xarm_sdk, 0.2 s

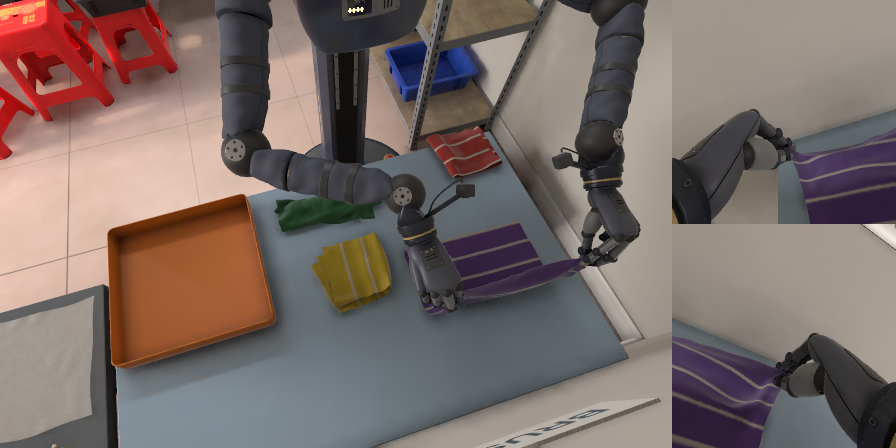R 691 -21 130, 40 20 -90, 92 -8 39, 0, tips 16 39 125, 25 49 125, 5 48 126, -10 43 56, -22 42 51. L 694 250 142, 40 -31 -86, -92 -14 -38, 0, tips 15 -42 125, 25 -50 126, 7 -47 126, -10 -43 56, -22 -42 51. Base. Camera 829 -262 847, -44 10 -89, 28 96 -3
right.set_servo_cartesian([691.5, -21.3, 129.9, 156.4, -12.4, 90.4])
right.set_gripper_position(0)
right.move_thumb(15.7, 39.4, 125.2)
right.move_index(25.3, 49.1, 125.4)
right.move_middle(5.4, 48.5, 126.0)
right.move_ring(-10.2, 43.0, 55.9)
right.move_little(-22.0, 41.9, 51.1)
left.set_servo_cartesian([693.5, 249.8, 142.0, -156.4, -19.8, -89.5])
left.set_gripper_position(0)
left.move_thumb(15.3, -42.0, 125.4)
left.move_index(24.6, -50.1, 125.7)
left.move_middle(7.2, -47.1, 125.6)
left.move_ring(-10.1, -42.8, 55.6)
left.move_little(-21.8, -41.8, 50.9)
base.move(0.0, 0.0, 0.0)

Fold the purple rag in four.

right.set_servo_cartesian([675.6, -22.1, 123.8, 155.9, -12.3, 90.5])
right.set_gripper_position(4)
right.move_thumb(16.6, 57.0, 118.8)
right.move_index(21.6, 40.4, 122.0)
right.move_middle(5.1, 40.3, 121.7)
right.move_ring(-10.7, 42.6, 55.7)
right.move_little(-21.5, 41.6, 51.6)
left.set_servo_cartesian([673.7, 249.3, 134.8, -155.9, -19.9, -89.7])
left.move_thumb(16.0, -60.1, 119.1)
left.move_index(21.0, -40.1, 121.7)
left.move_middle(5.4, -39.3, 121.3)
left.move_ring(-10.3, -43.0, 55.2)
left.move_little(-21.4, -41.8, 50.9)
